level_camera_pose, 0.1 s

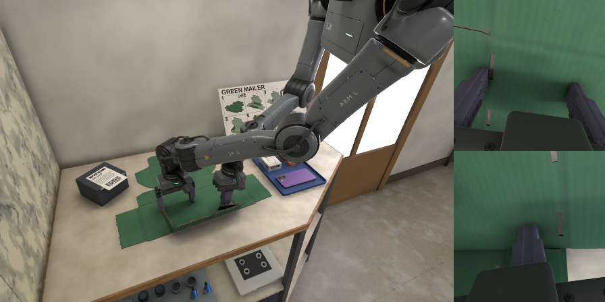R 8 632 623, -15 98 -16, 89 20 42, 0. L -151 634 627, 0 100 0, 90 0 45, 94. Base. Camera 1449, 1 56 83, 100 -3 0
R502658406485598484589520542000 L462659407500600500590500545094 B500500500

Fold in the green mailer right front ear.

R501658408485597483588521542000 L463661407500600500589500545094
